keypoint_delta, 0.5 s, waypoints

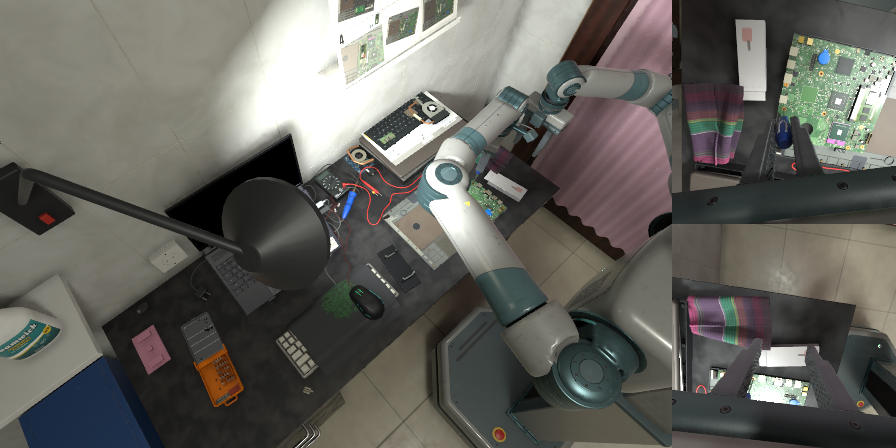R 545 984 785, 0 100 0, 64 0 -77, 60. L 409 1017 741, 0 100 0, -52 0 -86, 19. Base. Camera 1131, -5 88 47, 100 5 0

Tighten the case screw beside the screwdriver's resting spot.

R500500500 L500500502533500517467500481 B500500500
